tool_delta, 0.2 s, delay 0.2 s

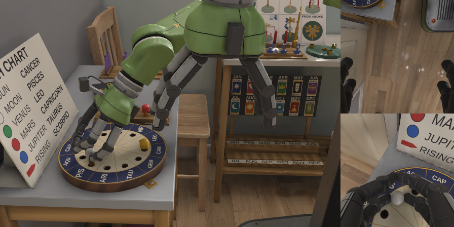R -180 408 600, -57 78 -25, -41 0 91, 0, tips 18 -6 146, 18 7 146, -18 17 146, -18 -17 146. L 56 221 408, -6 100 6, 99 6 12, 126, tips 18 74 147, 18 -74 147, -18 -74 147, -18 74 147. Camera 474, 0 47 88, 100 0 0

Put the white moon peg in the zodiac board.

R499500502t500502499i500497498m500495499r500505499 L500500500
